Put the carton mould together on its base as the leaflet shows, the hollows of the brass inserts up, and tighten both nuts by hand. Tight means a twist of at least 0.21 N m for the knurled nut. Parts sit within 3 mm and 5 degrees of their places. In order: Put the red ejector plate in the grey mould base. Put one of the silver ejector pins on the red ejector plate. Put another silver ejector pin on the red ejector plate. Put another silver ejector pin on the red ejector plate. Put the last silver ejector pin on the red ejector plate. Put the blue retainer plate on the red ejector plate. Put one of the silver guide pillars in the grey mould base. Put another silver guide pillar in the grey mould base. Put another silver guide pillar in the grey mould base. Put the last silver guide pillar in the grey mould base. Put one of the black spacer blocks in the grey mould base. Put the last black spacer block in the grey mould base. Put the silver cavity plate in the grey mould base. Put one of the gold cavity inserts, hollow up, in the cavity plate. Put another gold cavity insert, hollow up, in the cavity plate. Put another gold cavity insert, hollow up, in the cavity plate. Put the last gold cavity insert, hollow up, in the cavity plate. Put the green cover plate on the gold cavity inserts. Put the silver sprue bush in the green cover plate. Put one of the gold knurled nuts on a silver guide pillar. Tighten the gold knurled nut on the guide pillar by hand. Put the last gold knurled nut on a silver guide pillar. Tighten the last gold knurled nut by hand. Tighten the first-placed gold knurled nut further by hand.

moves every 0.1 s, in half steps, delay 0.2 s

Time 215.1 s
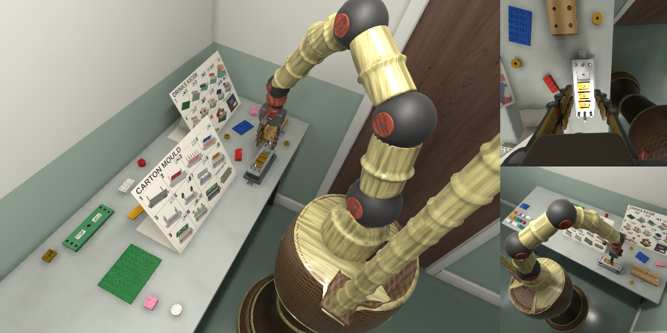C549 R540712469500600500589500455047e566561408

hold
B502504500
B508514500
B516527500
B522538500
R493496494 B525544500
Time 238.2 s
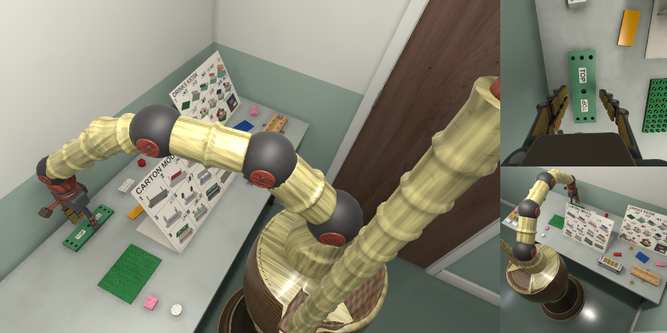C549 R383737380500600500590500456069e466605360

R502510500
R502522500500498500500
R504526501
R502516500
R502506500
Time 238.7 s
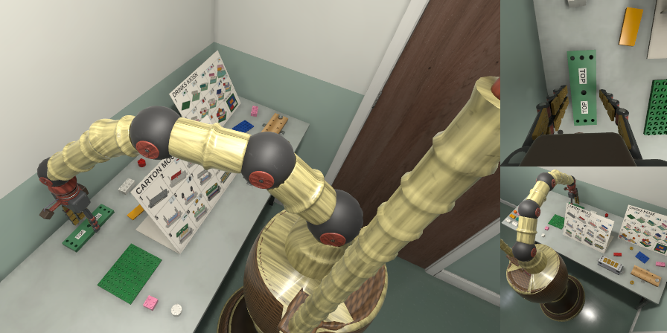C549 R383739380500600500590499457069e465607361

Re489508501
hold
R504496501500500500460
R504496501500500500460
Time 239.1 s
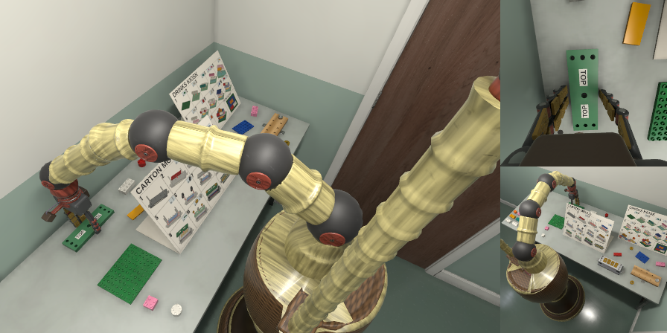C549 R382742381500600500590500457069e464608361

R504496501500500500460
hold
R504496499500500500460
R502496499500500500460
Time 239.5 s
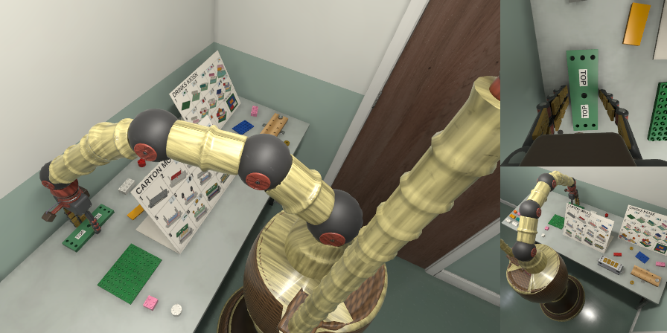C549 R383742381500600500590500457066e464608361

R502496500500500500490
R502496500500500502490
R502496500500500502490
hold
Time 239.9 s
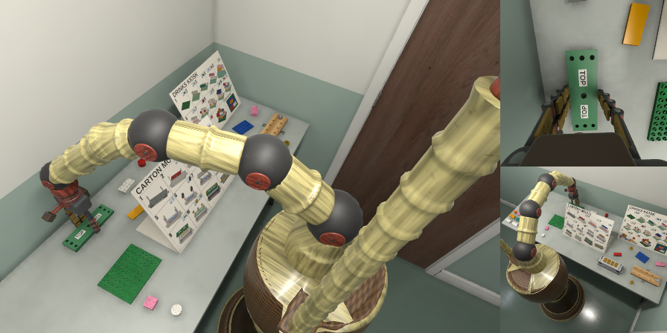C549 R383742381501600500590499457058e464608361

hold
hold
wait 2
R504470501
R504442501502500500500
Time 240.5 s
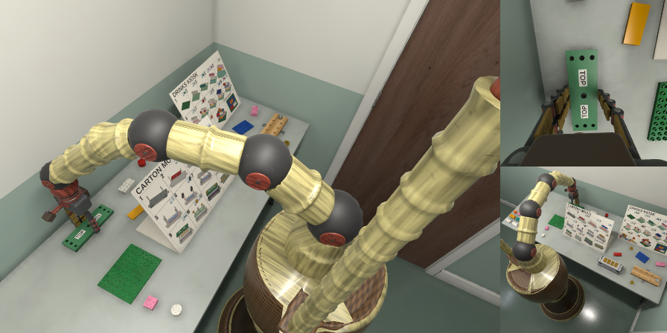C549 R383742381500600500590500457058e464608361

R505406503
R514388503
R518380509
R527382515
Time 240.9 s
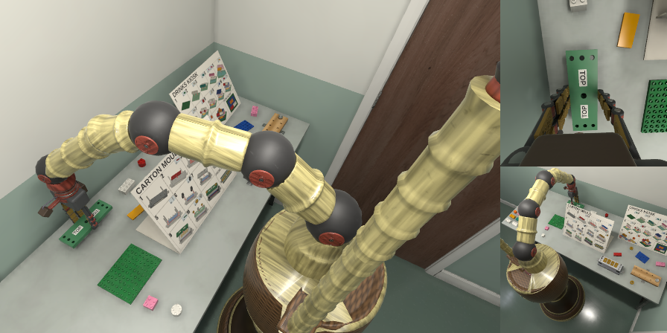C549 R383733381500600501590500457058e467601360

R536388521
R543392525
R553398527
R562404532
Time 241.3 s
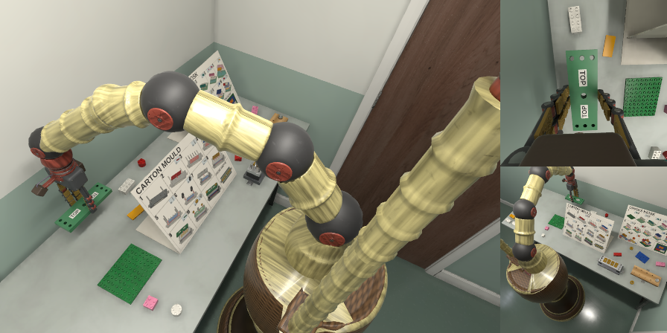C549 R388709384500600501590501457058e476583360

R573412539
R580422542
R587432546
R589440549499502498500
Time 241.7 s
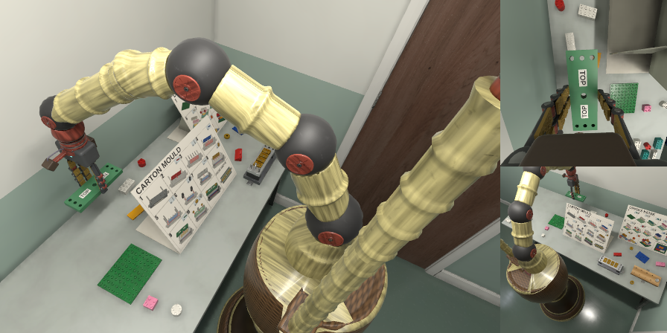C549 R401690390499600501590501457058e489568362

R593448550
R596456553
R600464553
R600470553
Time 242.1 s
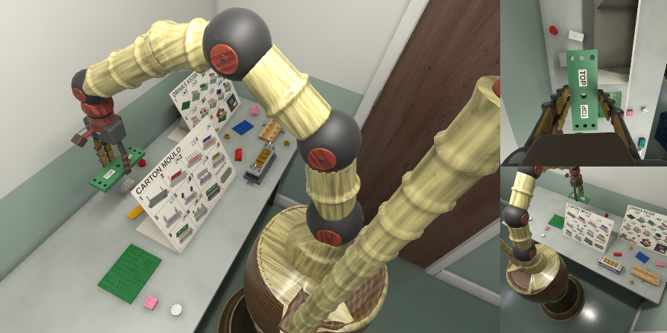C549 R419678400500600500590500456058e504556364

R602476554
R602480556
R602484556
R602488554
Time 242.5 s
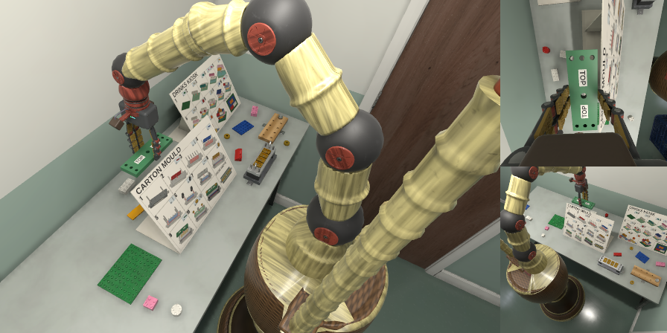C549 R440673412500600500590500456058e518549365

R602492554
R604496554
R604498556
R604500556
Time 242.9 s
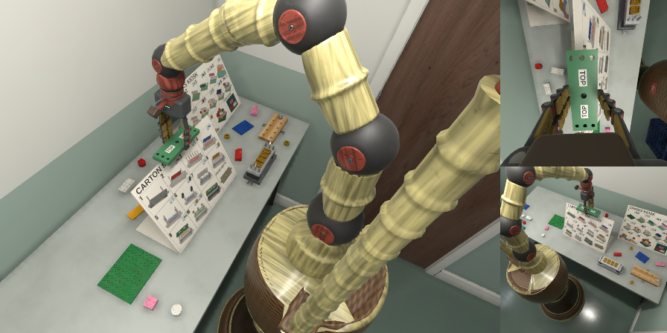C549 R461671423500600499590500456058e530545367

R602502556
R602504554
R602508554
R602512554
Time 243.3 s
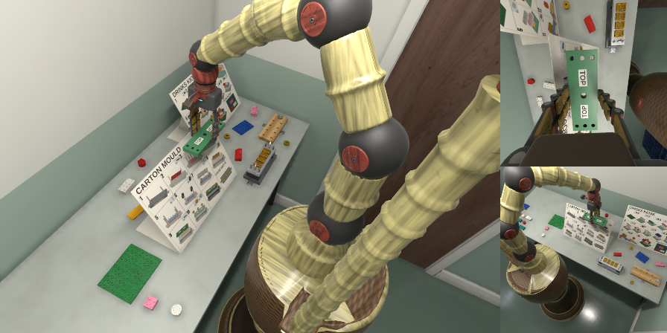C549 R483672435500600499590500456058e538543369

R601518552500502498500
R599522551
R597530551
R595538550
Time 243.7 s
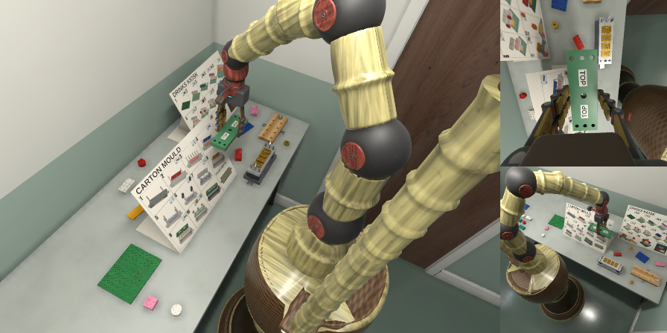C549 R504675446500600499590500456058e545543373

R589548547
R584556543
R575570537
R563582530
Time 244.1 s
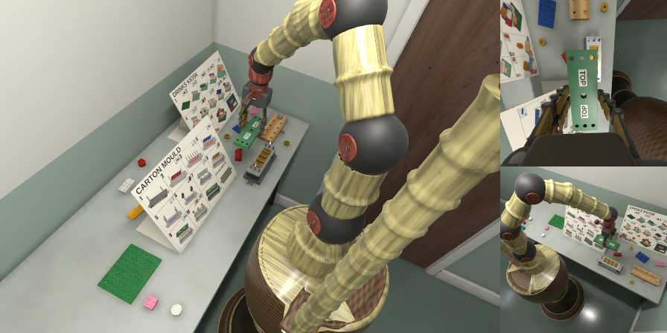C549 R523684457500600499590500456058e549547382

R544590521e499546570
R530590513e496550567
R515574506502500499500e493544552
R507550498e493534535
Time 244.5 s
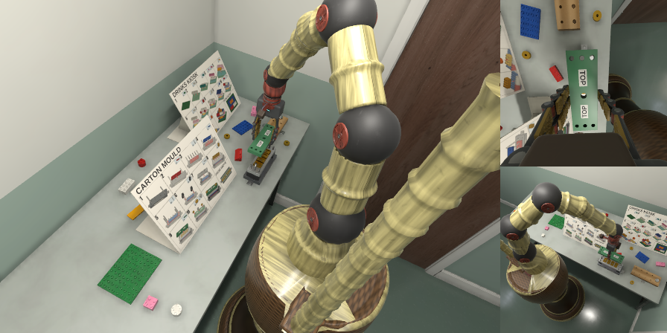C549 R537705465500600498590499455058e551558399

R501520496e493518519
Re496510509
R500496498
hold
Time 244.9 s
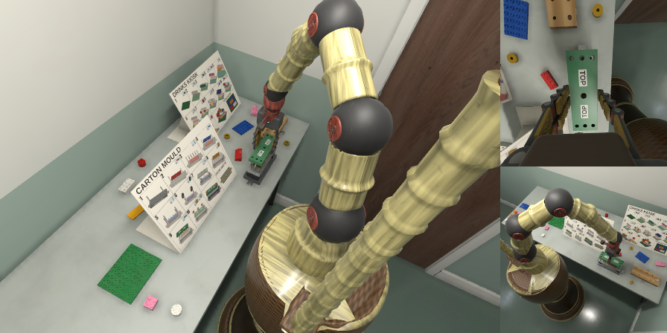C549 R538715465501600499589499455058e551562403

hold
hold
R499494496
hold
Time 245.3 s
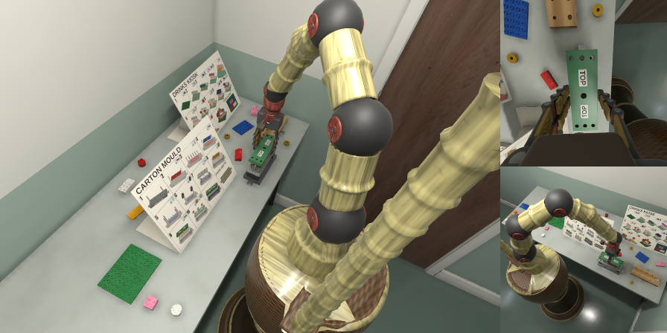C549 R539715466501600499590499455058e551562403

hold
hold
R501498496
R501504496502500500500
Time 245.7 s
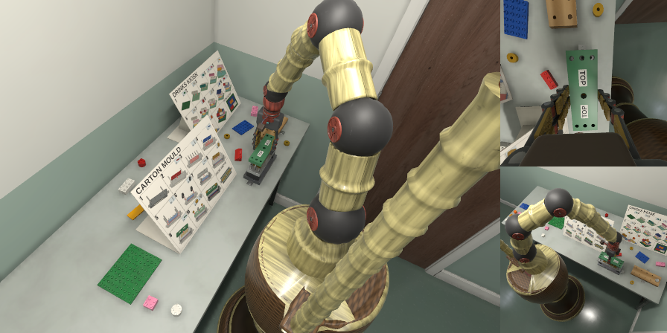C549 R538715465501600499590499455058e551562403

R501504496
R501500496
R500498498
R500500498
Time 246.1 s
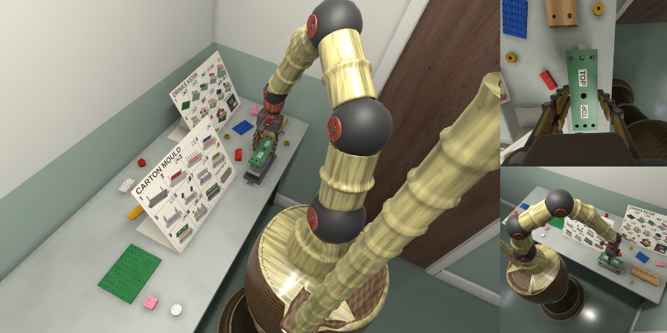C549 R538716465501600500590500455058e551563404

R500500498
R501502496
R501500496
R501498496
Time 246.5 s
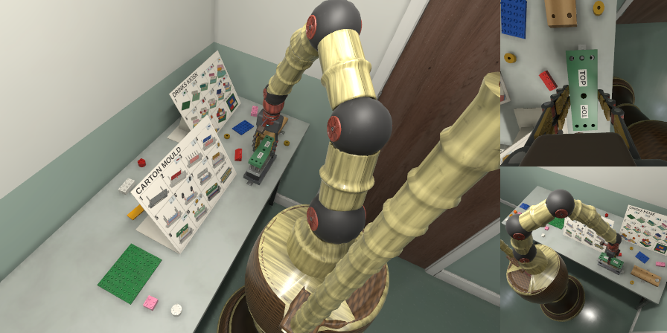C549 R538718465501600500589499455058e550564405

hold
hold
hold
R500504498
R500512498
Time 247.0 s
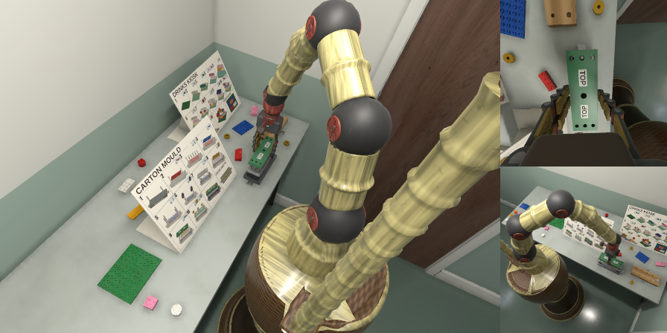C549 R539718465501600500589500455058e550564405

R500510498
R500504498
R500504498
R500504498
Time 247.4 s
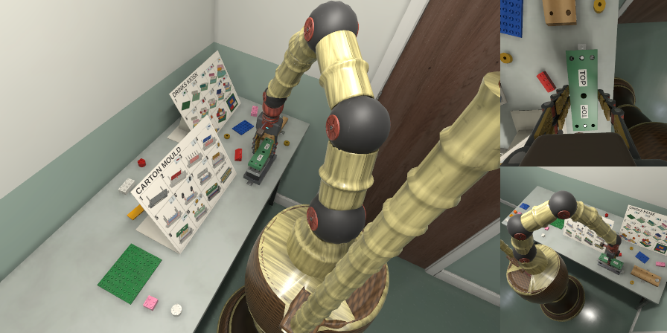C549 R539721465501600500590499455058e550565406

hold
hold
hold
hold
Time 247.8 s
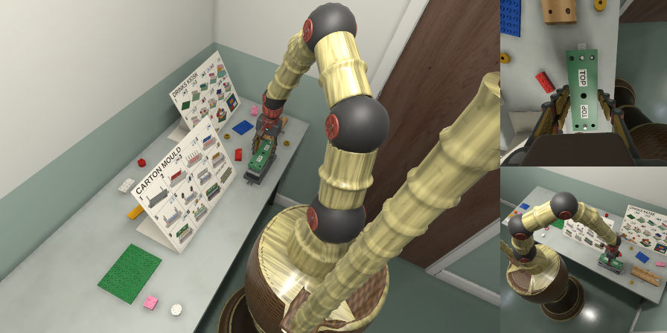C549 R539723465501600500590500455058e550567407

hold
R499502496
R499508496502500499500
R501508496
R500502498
R500498498
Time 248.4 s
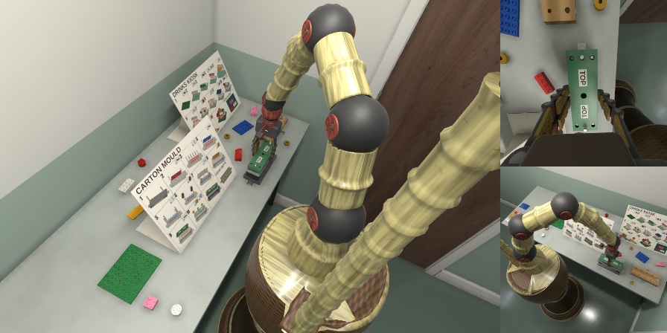C549 R539724465501600501589499455058e549567408

hold
hold
R500500498502500500510
hold
hold
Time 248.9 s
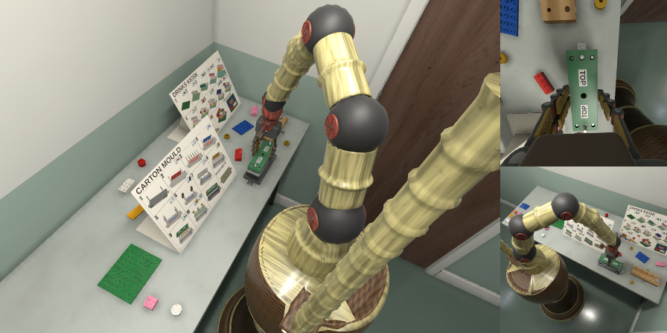C549 R539725465501600500590499455058e550568408

hold
hold
hold
hold
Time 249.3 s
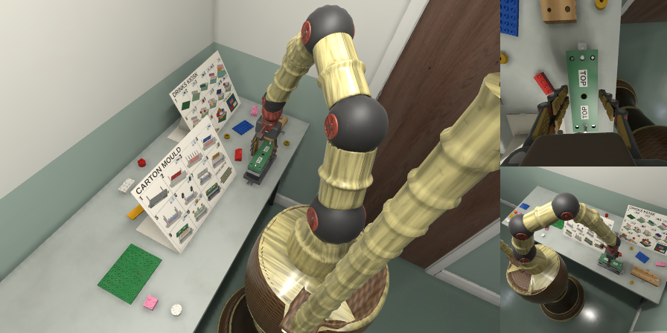C549 R538725465501600501590500455068e550568409

hold
R499484496
R499468496
R500446498
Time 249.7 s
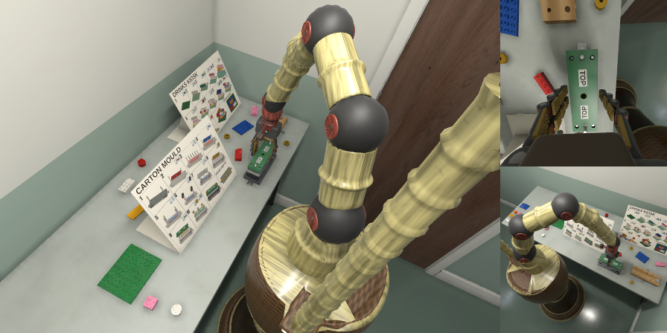C549 R539725465501600501590500455068e550568408

R500436498
R500442498
R500456498
R500476498
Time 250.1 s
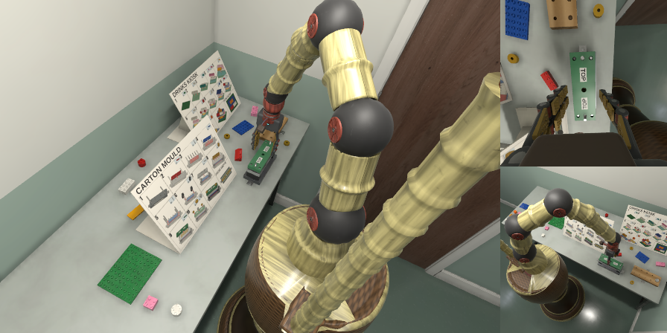C549 R538714465501600501590500455068e551562403

hold
hold
R500496498
hold
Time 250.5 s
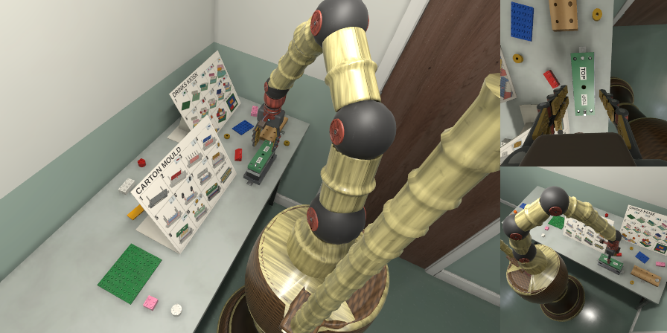C549 R538711465501600501590500455068e551559400

hold
R501494496
hold
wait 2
B499497500
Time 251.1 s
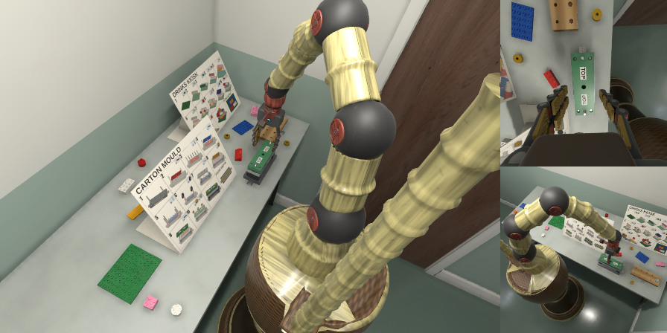C549 R538710465501600501590500455068e551559400

B497489500
B493479500
B490469500
B487462501
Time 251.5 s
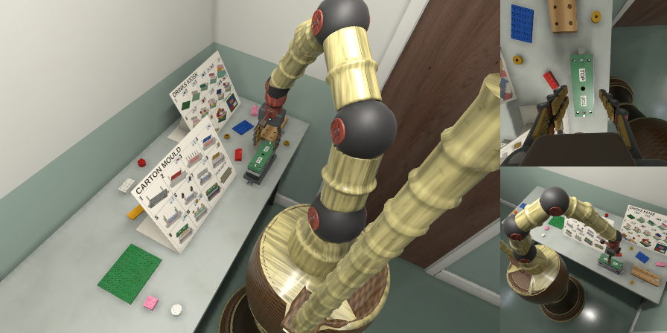C549 R540710467501600501590500455068e553559401

B486459501
R500498498 B487460500
B489465500
B491474500
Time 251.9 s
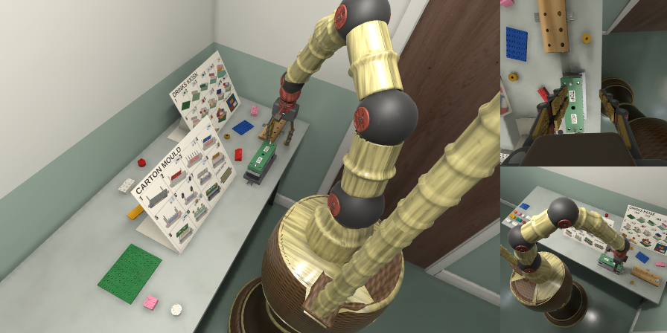C549 R555710477501600501590500456068e566559410

B495485500
hold
hold
hold
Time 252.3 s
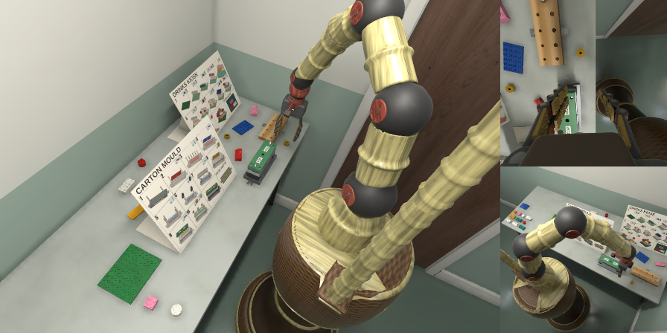C549 R563710483500600501590500456068e575559417

hold
hold
hold
hold
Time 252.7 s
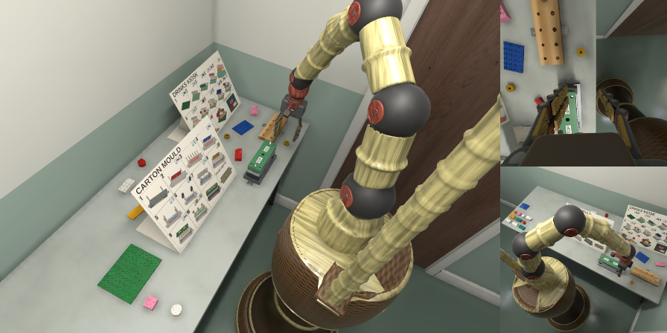C549 R562710483501600501590500456068e575559418

hold
hold
hold
R502496525500500500469
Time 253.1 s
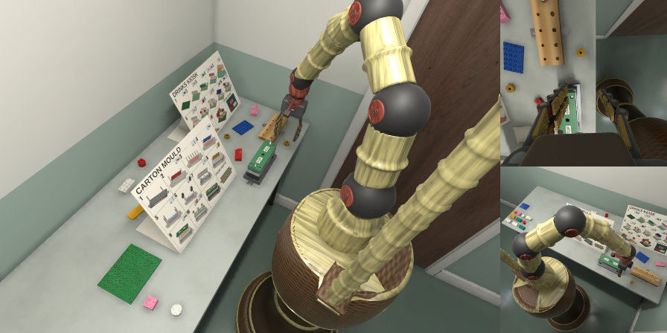C549 R562710483501600501590500456068e575559418

R505496555
R507498582
R507498597
R508496603
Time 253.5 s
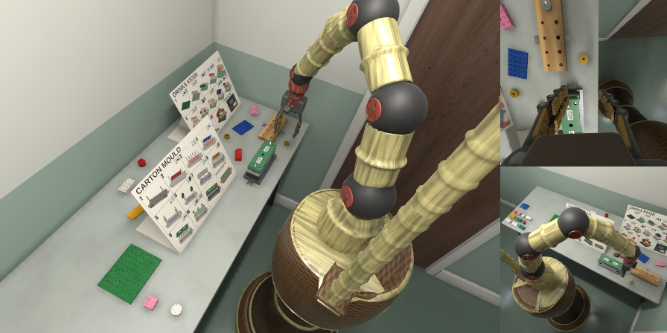C549 R563710491501600501590500456068e575561421

R508496603
R508496601
R508500601502502500500
R508506601
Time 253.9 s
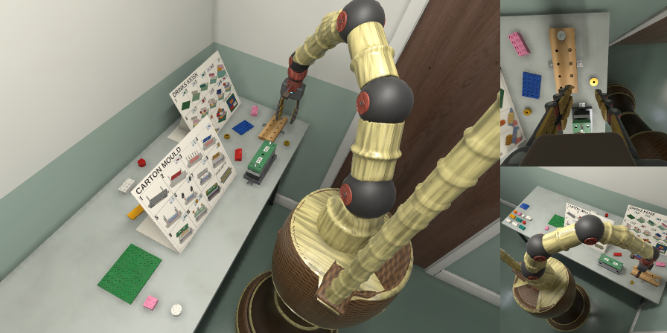C549 R564710513501600500590499456046e576570433

R508516601
R508532595
R506548584
R505564565
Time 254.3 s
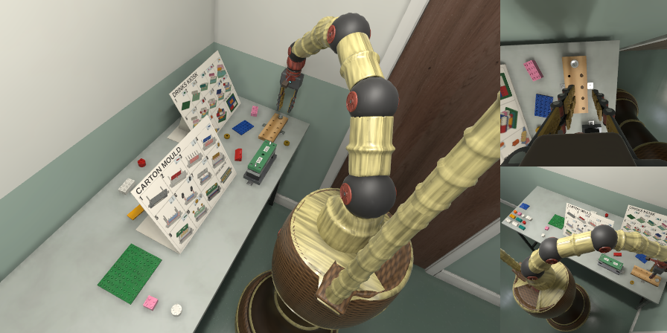C549 R566713536501600499589499455037e576584446

R504572544
R503564521
R501544506
R500520498
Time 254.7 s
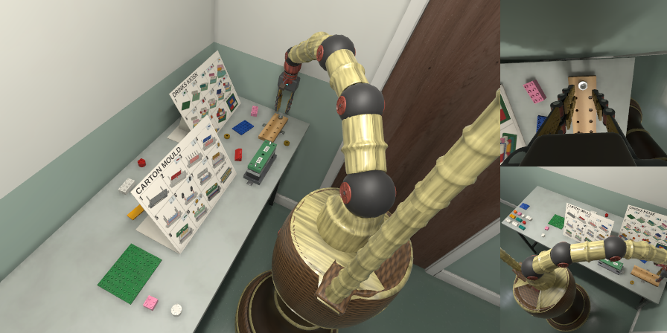C549 R567728549501600499589499455037e576604457

R501504494502500500500
R501496496
hold
R500498498
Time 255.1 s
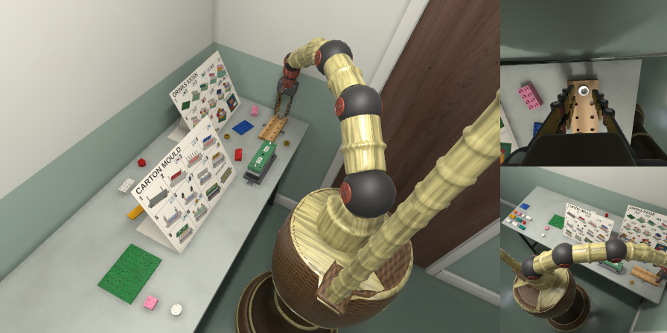C549 R567732550500600500589500455037e576609459

R501510496
R501522496
R501524496
R500516498
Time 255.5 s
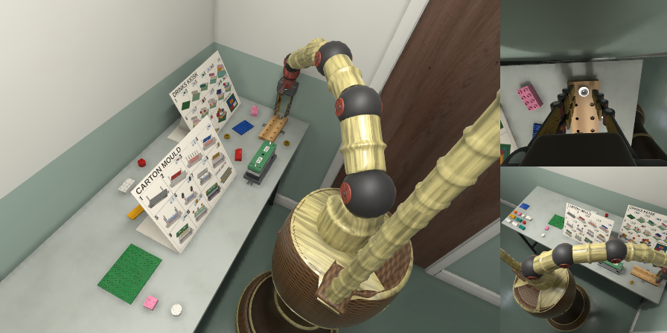C549 R567734550500600500589500455037e576609459

hold
hold
R501496496500500500463
hold
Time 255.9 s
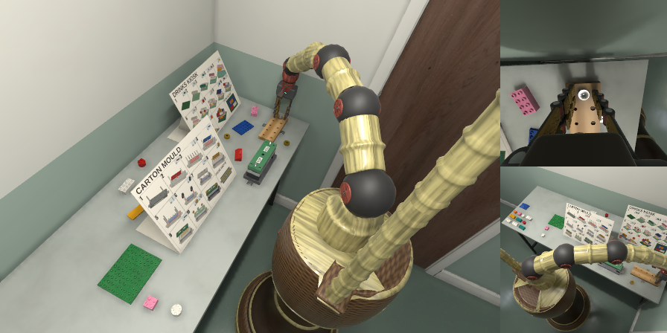C549 R567738550500600500589500455037e576613460

hold
hold
hold
R499494496
